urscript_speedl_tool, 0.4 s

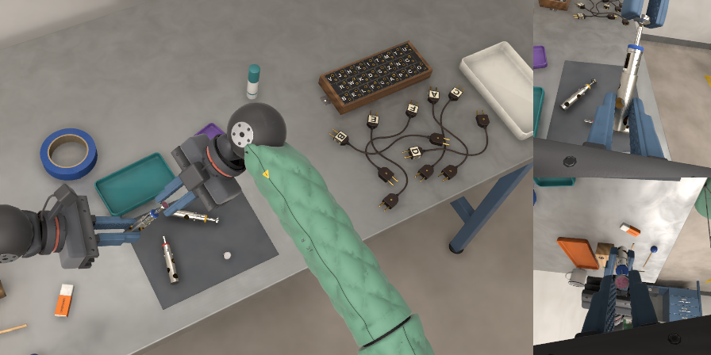R -82 980 509, -64 74 -21, 57 28 -77, 15. L -147 1047 488, 85 45 27, 31 0 -95, 16. Camera 1227, 7 86 50, 100 -8 0

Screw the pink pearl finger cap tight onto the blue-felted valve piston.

speedl(in_tool([0.000, 0.001, -0.001, 0.00, -0.01, 2.13]), a=5) # right
rq_move(225) # right
speedl(in_tool([0.000, 0.000, 0.000, 0.00, 0.00, 0.00]), a=5) # left
rq_move(255) # left
